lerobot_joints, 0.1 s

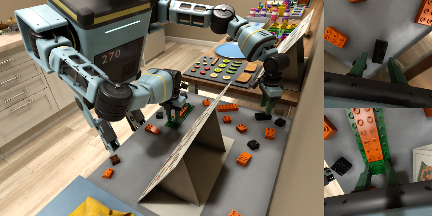R joints 93 4 -105 101 -113 78 2, 330 56 29, 0 1 -100, 98 18 0, 31. L joints 107 29 -114 50 104 -66 -120, 633 325 61, 0 0 -100, -66 75 0, 48. Torso joints 435. Base. Camera 847 -529 652, -57 58 -58, 74 66 -8
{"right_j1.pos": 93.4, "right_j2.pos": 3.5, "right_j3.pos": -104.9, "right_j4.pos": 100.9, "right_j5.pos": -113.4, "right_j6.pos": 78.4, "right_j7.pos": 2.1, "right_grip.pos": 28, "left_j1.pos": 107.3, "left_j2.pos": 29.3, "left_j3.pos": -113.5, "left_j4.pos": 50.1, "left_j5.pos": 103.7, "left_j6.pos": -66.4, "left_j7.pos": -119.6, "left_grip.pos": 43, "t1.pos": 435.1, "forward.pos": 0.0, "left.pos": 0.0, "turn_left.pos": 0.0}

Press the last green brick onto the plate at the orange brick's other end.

{"right_j1.pos": 92.5, "right_j2.pos": 3.3, "right_j3.pos": -105.6, "right_j4.pos": 99.6, "right_j5.pos": -114.2, "right_j6.pos": 77.6, "right_j7.pos": 1.6, "right_grip.pos": 1, "left_j1.pos": 107.2, "left_j2.pos": 29.1, "left_j3.pos": -113.4, "left_j4.pos": 49.6, "left_j5.pos": 103.9, "left_j6.pos": -66.5, "left_j7.pos": -119.9, "left_grip.pos": 43, "t1.pos": 434.7, "forward.pos": 0.0, "left.pos": 0.0, "turn_left.pos": 0.0}
